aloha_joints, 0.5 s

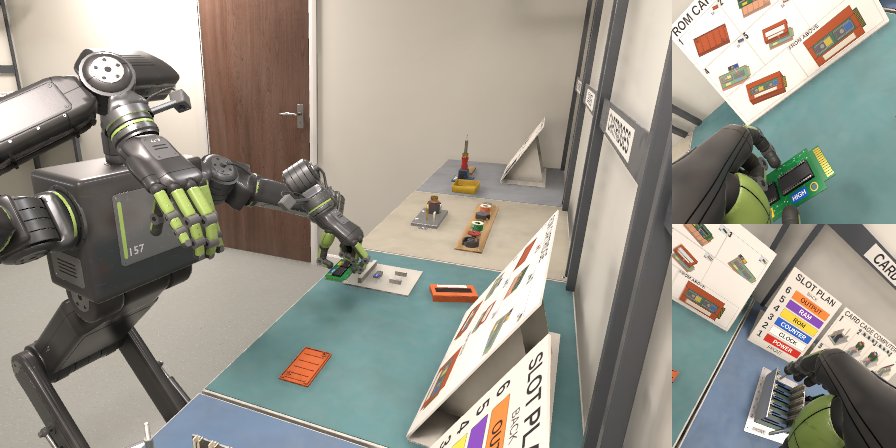R joints 122 48 -76 117 -88 101 -112, 401 -168 307, 0 0 -100, 100 0 0, 96, tips 15 -12 123, 21 106 124, 4 106 125, -13 107 122, -28 104 102. L joints 50 55 -34 139 51 -110 66, 396 241 98, 0 0 -100, -98 -18 0, 27, tips 17 -19 107, 16 -76 108, 6 -45 62, -10 -43 56, -22 -42 51. Torso joints 320. Base. Camera 908 -569 538, -52 79 -33, 84 55 1
[0.871, 0.966, -0.596, 2.422, 0.898, -1.911, 1.154, 0.28, 0.017, -0.019, 0.107, 0.016, -0.076, 0.108, 0.006, -0.045, 0.062, -0.010, -0.043, 0.056, -0.022, -0.042, 0.051, 2.135, 0.841, -1.326, 2.034, -1.538, 1.761, -1.953, 1.00, 0.015, -0.012, 0.123, 0.021, 0.106, 0.124, 0.004, 0.106, 0.125, -0.013, 0.107, 0.122, -0.028, 0.104, 0.102, 0.320, 0.000, 0.000, 0.000]

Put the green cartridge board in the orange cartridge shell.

[1.342, 0.617, -1.239, 2.261, 0.875, -1.912, 1.581, 0.12, 0.017, -0.025, 0.106, 0.017, -0.069, 0.106, 0.006, -0.045, 0.062, -0.010, -0.043, 0.056, -0.021, -0.041, 0.051, 2.135, 0.842, -1.326, 2.035, -1.537, 1.760, -1.952, 1.00, 0.015, -0.012, 0.123, 0.021, 0.106, 0.124, 0.004, 0.106, 0.125, -0.013, 0.107, 0.122, -0.028, 0.104, 0.102, 0.320, 0.000, 0.000, 0.000]
